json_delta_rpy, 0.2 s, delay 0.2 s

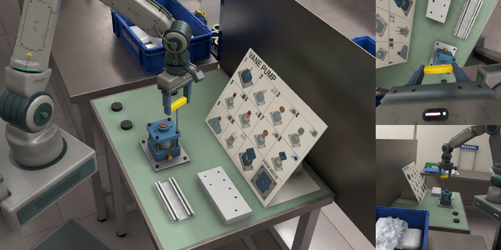R 380 -264 211, 0 0 -100, -100 8 0, 69. Base. Camera -439 -954 1047, 60 47 -65, 63 -78 1

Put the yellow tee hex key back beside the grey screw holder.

{"arm": {"position": {"x": -4.1, "y": -16.5, "z": 13.2}, "grip": 0.54}}
